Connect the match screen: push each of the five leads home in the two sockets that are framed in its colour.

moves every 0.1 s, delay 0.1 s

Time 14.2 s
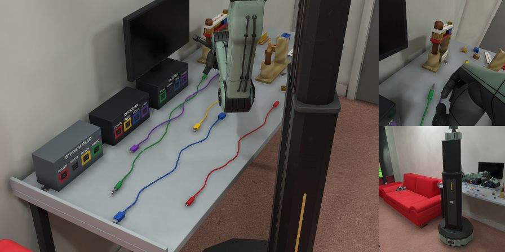C534 R527756726466592519550501587003t523540629i524573631m508552590r487549580e539710602

R508503512
hold
R500500500
hold
R499501500
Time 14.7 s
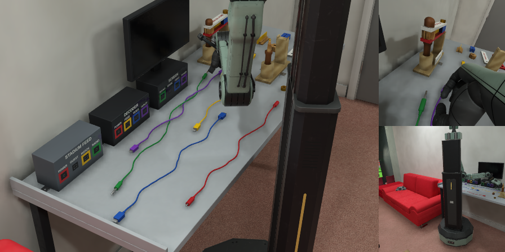C534 R530758730467592520553500585003t523540629i524573631m508552590r487549580e539709604

R493503503
R486507505
R479511508
R475513509501501500500
R478512509
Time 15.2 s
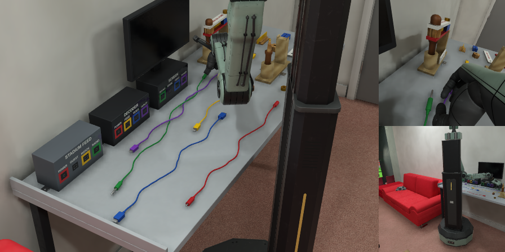C534 R523762733467592521553500585003t523540629i524573631m508552590r487549580e537708608

R484512507
R489510505
R493509503
R497508501
R499506500
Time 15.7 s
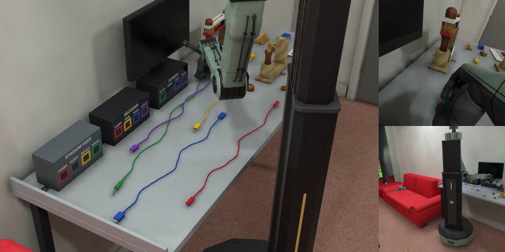C534 R516768736467592521553499585003t523540629i524573631m508552590r487549580e535707612

R502505499
R505503497
R509502494
R513501492
R518500489
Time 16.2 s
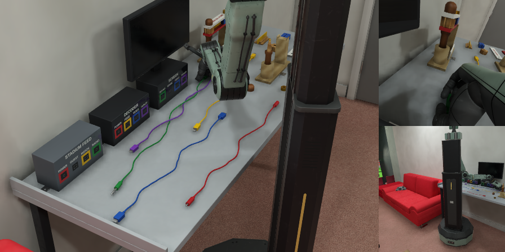C534 R520770734467592521553499585003t523540629i524573631m508552590r487549580e536708609

R521499488i499501500
R522500487
R522500487
R522501486
R521500487
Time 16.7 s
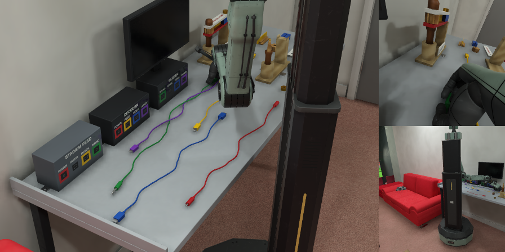C534 R530770727467592521553499585004t523540629i524574631m508552590r487549580e539710601

R517500489
R513500492
hold
R502500499
hold
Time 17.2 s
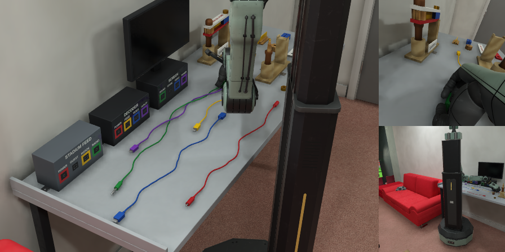C534 R537770723467592521553499585004t523540629i524574631m508552590r487549580e541711597

Ri500499500
hold
R500499500t500498500i500501500
R500493500t499495499i499506499
R500487500t500491501i499509499
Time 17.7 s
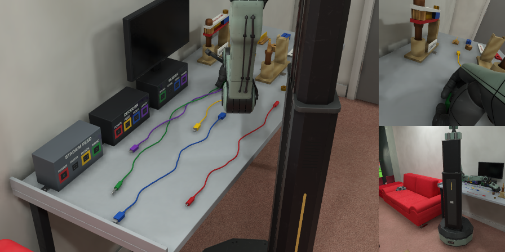C534 R537769723467592521553500585005t523539629i524574631m508552590r487549580e541711597

R500482500499503500500i499507500
R501481498497507499500t500496500
R501485497496511499500
R500491497495514499500
R501493497495516498500
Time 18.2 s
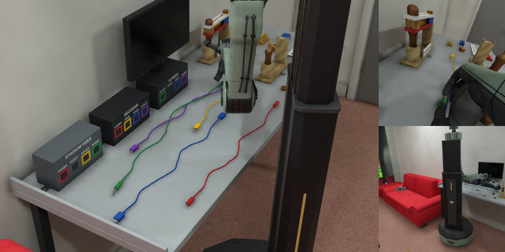C534 R538761722471593521564503577017t522531629i523582630m508552590r487549580e539711598

R501494497495516498500
R501496496494517498500
R502496496494517498500
R502496496494517497500
R501498496494517498500
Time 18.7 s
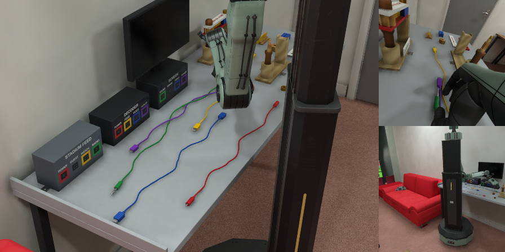C534 R539758720481596520585506552017t522531629i523582630m508552590r487549580e536709604

R501498497494516498500
R501498497494516498500
R502498496494517498500
R502497496494517498500
R501497497494517498500
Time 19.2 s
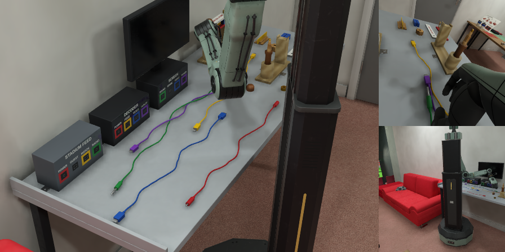C534 R541757717490598515598507520017t522531629i523582630m508552590r487549580e533706615

R502499497494517498500
R502500497494516498500
R502500497494516498500
R502500497494517498500
R502500497494516498500
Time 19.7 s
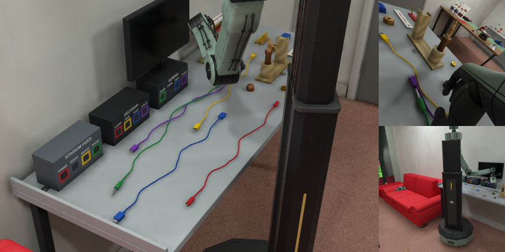C534 R542756715497600506599504487017t522531629i523582630m508552590r487549580e529699628

R501500497495513499500
R501500498496509499500
R501500499498505499500
hold
hold
